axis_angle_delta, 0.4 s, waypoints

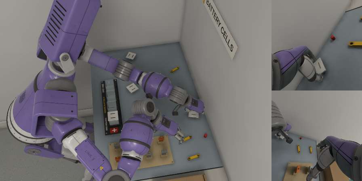R 478 -222 178, 0 0 -100, 91 -42 0, 96, tips 15 -12 123, 21 106 124, 4 106 125, -13 107 122. L 666 -54 22, 8 23 -97, -95 31 0, 30, tips 15 -15 124, 15 -77 125, 6 -44 71, -10 -40 63. Base. Camera 309 -677 1179, 5 58 -82, 99 -14 -4

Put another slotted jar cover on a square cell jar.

right position: 0.0 0.0 0.0
left position: 0.3 3.7 4.4; rotation: -0.10 0.23 0.97 1.8; gripper: 1.5; thumb: 0.1 -1.7 -0.3; index: 0.1 1.6 -0.3; middle: 0.0 0.0 -0.5; ring: 0.0 -0.1 -0.5
